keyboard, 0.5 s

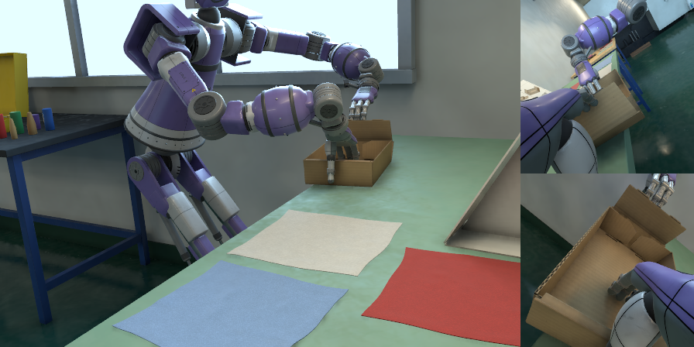R 172 407 1415, -2 100 -7, 45 8 89, 96, tips 15 -12 123, 21 106 124, 4 106 125, -13 107 121. L 278 355 1725, -10 96 -28, 33 29 90, 96, tips 15 36 106, 22 -129 107, 4 -130 108, -12 -131 104. Base. Camera 1228, -2 27 96, 100 8 0

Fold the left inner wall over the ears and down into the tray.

L> d1 r1 s6 index -1 -1 0
